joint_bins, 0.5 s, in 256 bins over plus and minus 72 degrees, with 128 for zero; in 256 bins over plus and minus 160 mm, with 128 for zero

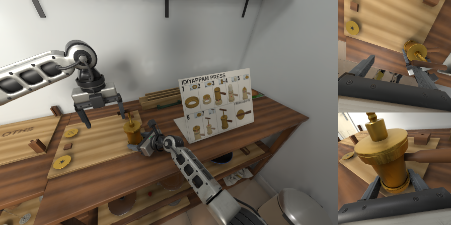R joints 28 -11 -40 68 -129 41 -45, 483 216 28, 31 86 -41, 94 -34 0, 69. L joints 84 58 -72 107 -89 104 82, 424 274 198, 0 1 -100, 57 -82 -1, 100. Torso joints 394. Base. Camera 126 12 480, 79 11 -61, 14 -99 0

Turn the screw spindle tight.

128 128 128 128 128 128 128 137 129 117 127 106 123 128 121 232 128 128 128 128
